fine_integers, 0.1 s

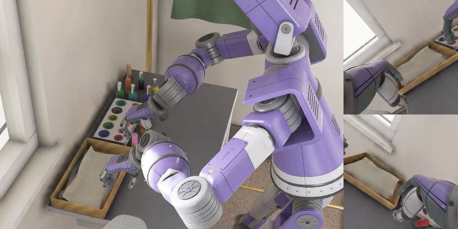R 461 -3 114, 0 0 -100, 100 0 0, 42, tips 15 18 124, 24 75 125, 6 76 125, -10 40 66. L 442 215 118, 1 -1 -100, -100 0 -1, 42, tips 15 -18 124, 21 -75 125, 4 -75 125, -12 -76 122. Base. Camera 66 1254 1281, 17 -76 -63, -97 -25 4
46135,-308,11448,22182,22215,19,4237,1517,1779,12433,2372,7477,12537,609,7555,12509,-985,4000,6590,44165,21496,11844,-22228,22193,-123,4179,1481,-1850,12405,2101,-7537,12529,407,-7520,12494,-1243,-7577,12191,0,0,0

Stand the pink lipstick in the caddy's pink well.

46857,-1665,11197,22186,22207,22,4024,1514,1792,12431,2372,7302,12535,612,7530,12507,-997,4051,6631,44166,21509,11844,-22227,22191,-119,4196,1518,-1824,12476,2104,-7547,12606,404,-7503,12489,-1233,-7533,12178,4,10,-1
